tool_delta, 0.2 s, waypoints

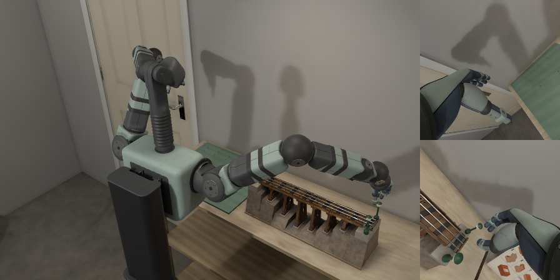R 521 967 1139, 1 100 1, 64 -2 76, 27, tips 13 20 104, 19 59 105, 5 59 105, -9 34 55. L -201 783 1746, 0 100 0, -60 0 -80, 81, tips 13 10 103, 18 -89 104, 3 -89 105, -11 -90 102. Base. Camera 2092, -3 52 85, 100 6 0

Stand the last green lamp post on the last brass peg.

R497456486501500500501t500500500i500500500m500500500r500500500 L500500499 B500500500
